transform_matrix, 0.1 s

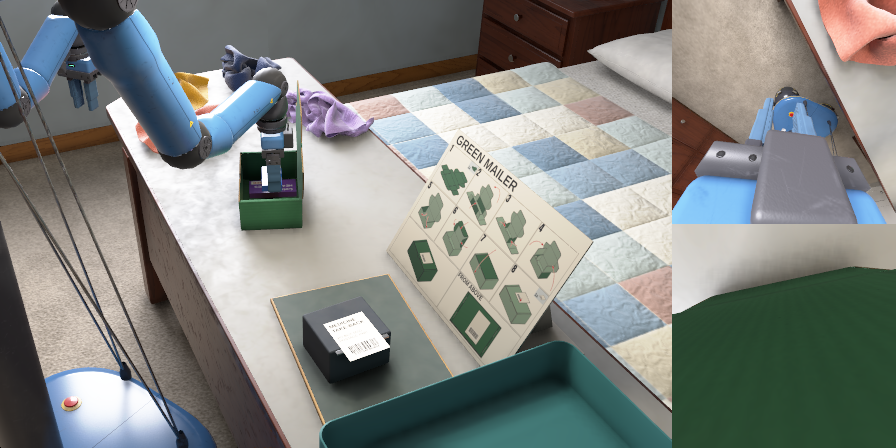R 552 -124 71, 0 0 -100, -76 -65 0, 84. L 447 380 147, 0 0 -100, 26 -97 0, 30. Base. Camera -639 -1158 1022, 67 48 -57, 59 -81 1
right matrix: 0.652 -0.758 0.004 0.552 -0.758 -0.652 -0.004 -0.124 0.005 -0.001 -1.000 0.071; gripper: 0.084
left matrix: 0.967 0.256 -0.002 0.447 0.256 -0.967 -0.004 0.380 -0.003 0.004 -1.000 0.147; gripper: 0.030
base: 0.000 0.000 0.000

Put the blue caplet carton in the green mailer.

right matrix: 0.649 -0.760 0.007 0.552 -0.760 -0.649 -0.003 -0.125 0.007 -0.003 -1.000 0.043; gripper: 0.082
left matrix: 0.967 0.256 -0.001 0.447 0.256 -0.967 -0.004 0.379 -0.002 0.004 -1.000 0.148
